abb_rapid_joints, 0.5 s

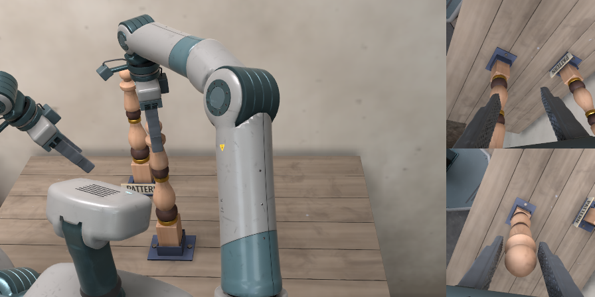R joints 150 -6 -121 72 156 -85 116, 522 135 360, 0 0 -100, 85 53 0, 56. L joints 139 67 -86 129 -60 89 -148, 441 291 331, 41 -29 -87, 59 81 0, 64. Torso joints 467. Base. Camera -402 -395 1075, 76 30 -58, 33 -94 -5
T_ROB_R: MoveAbsJ [149.7,-5.7,-120.6,72.4,156.1,-85.2,115.9], vmax, fine, tool0;
T_ROB_R: g_MoveTo 55.7;
T_ROB_L: MoveAbsJ [139.0,67.4,-85.8,128.9,-60.3,89.1,-147.5], vmax, fine, tool0;
T_ROB_L: g_MoveTo 63.9;
Set_torso [467.0];
Set_base [0.0,0.0,0.0];

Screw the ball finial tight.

T_ROB_R: MoveAbsJ [139.0,-1.4,-102.2,72.4,139.0,-93.0,70.4], vmax, fine, tool0;
T_ROB_L: MoveAbsJ [139.1,67.4,-85.7,128.8,-60.1,89.3,-147.6], vmax, fine, tool0;
Set_torso [465.6];
